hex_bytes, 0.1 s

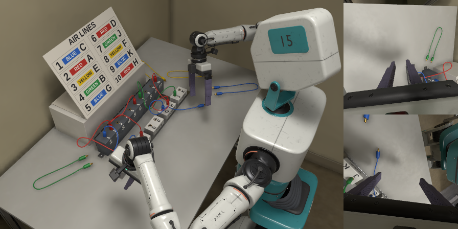R 133 1039 1099, 7 92 -39, 41 -38 -83, 128. L -166 1016 651, -30 94 17, -82 -34 46, 36. Base. Camera 1173, 1 72 69, 100 -1 0

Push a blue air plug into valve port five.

8137D68058778CD831000800800800800800800B8F800800800
